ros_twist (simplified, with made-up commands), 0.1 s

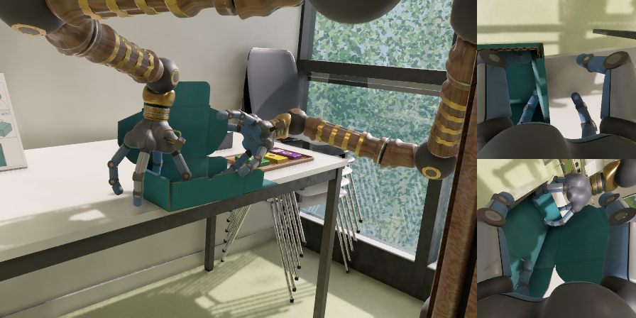R 656 -120 852, 16 96 -22, 94 -8 33, 195, tips 0 -109 179, 109 0 179, 0 109 178, -106 0 179. L 659 118 773, 1 14 -99, -65 75 10, 120, tips 0 65 179, 74 0 177, 0 -75 178, -64 0 179. Base. Camera -200 715 1128, 66 -71 -24, -72 -69 6

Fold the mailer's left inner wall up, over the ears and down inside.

right_twist: {linear: {x: 0.000, y: 0.000, z: 0.000}, angular: {x: 0.00, y: 0.00, z: 0.00}}
right_gripper: {position: 0.195}
right_thumb: {thumb_x: 0.000, thumb_y: 0.000, thumb_z: 0.000}
right_index: {index_x: 0.000, index_y: 0.000, index_z: 0.000}
right_middle: {middle_x: 0.000, middle_y: 0.000, middle_z: 0.000}
right_ring: {ring_x: 0.000, ring_y: 0.000, ring_z: 0.000}
left_twist: {linear: {x: -0.005, y: 0.004, z: -0.028}, angular: {x: 0.00, y: 0.00, z: 0.00}}
left_gripper: {position: 0.114}
left_thumb: {thumb_x: 0.000, thumb_y: 0.000, thumb_z: 0.000}
left_index: {index_x: -0.014, index_y: 0.001, index_z: 0.000}
left_middle: {middle_x: 0.009, middle_y: 0.025, middle_z: 0.000}
left_ring: {ring_x: 0.000, ring_y: 0.000, ring_z: 0.000}
cmd_vel: {linear: {x: 0.000, y: 0.000}, angular: {z: 0.00}}
